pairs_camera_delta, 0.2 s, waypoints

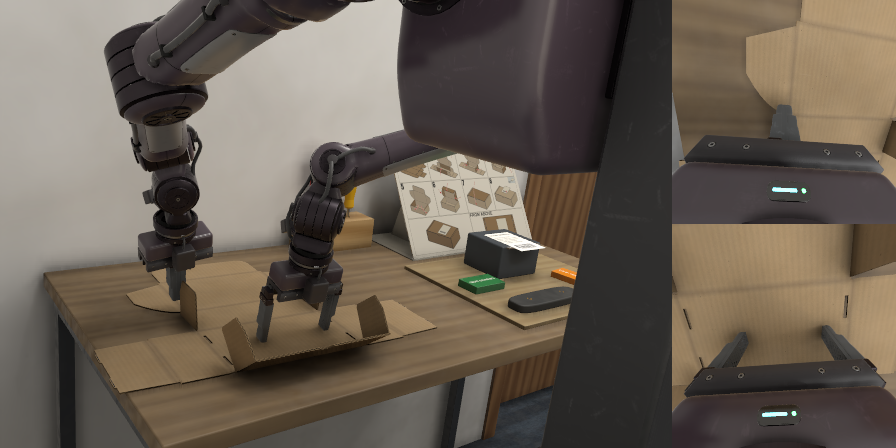R -68 170 1104, -21 88 43, 83 -8 55, 108. L -273 115 1143, -12 83 54, 84 -20 50, 0. Base. Camera 487, 10 -96 -27

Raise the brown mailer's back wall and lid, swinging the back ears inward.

R: position x=+1 y=+12 z=+4 rotation rx=+0.8 ry=-0.5 rz=-1.2 grip=+1 | L: position x=+2 y=+3 z=-3 rotation rx=-0.2 ry=-0.7 rz=-0.5 grip=+1 | base forward=+0 left=+0 turn_left=+0.0
